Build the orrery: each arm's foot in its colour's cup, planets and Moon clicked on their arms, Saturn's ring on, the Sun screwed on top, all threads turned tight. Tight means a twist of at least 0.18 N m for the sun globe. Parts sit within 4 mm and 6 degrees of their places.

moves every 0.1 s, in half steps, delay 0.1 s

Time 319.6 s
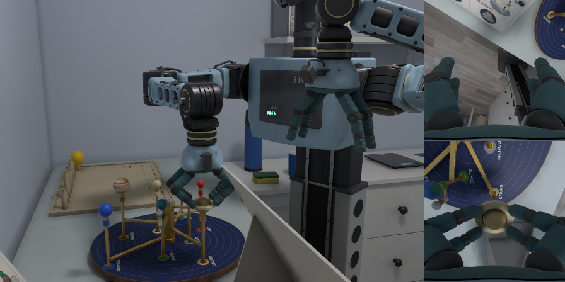C512 R494574445500600500596500526034t519475610i519525611m481525611r481475611e465518516 L551532422500600500429500571112t519566631i519434631m481434631r481566631e622504417

Rt500490508i500509508m500510508r500490508
Ri500508506m500508506r500489508
Rt500493504r500490505
Ri500503501r500497501
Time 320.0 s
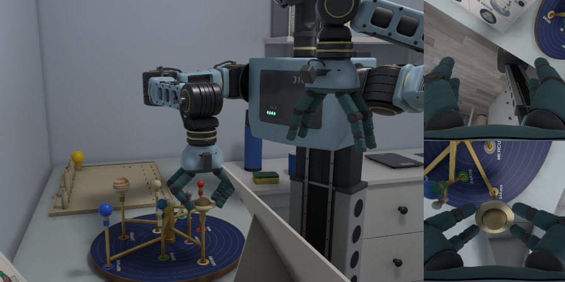C512 R494574445500600500596500526049t519467617i519532617m481533617r481468617e465518516 L551532422500600500429500571112t519566631i519434631m481434631r481566631e622504417

R499488504m500501500r500500499
R498470506500502500500m500501500
R485458524497508500500
R466458549496516499500
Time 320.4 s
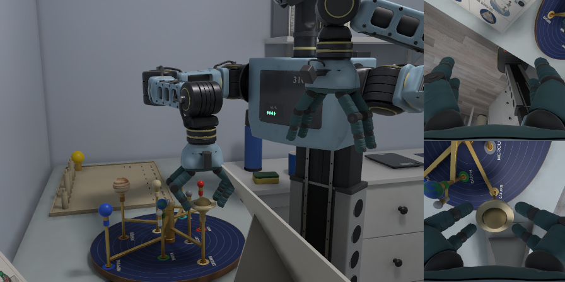C512 R494572445500600500597500526054t519465618i519535618m481534618r481465618e465517516 L551532422500600500429500571112t519566631i519434631m481434631r481566631e622504417

R439472582493528500500
R416488612491538498500
R402502631490546497500e420506653
R396510642488548499500e432506667
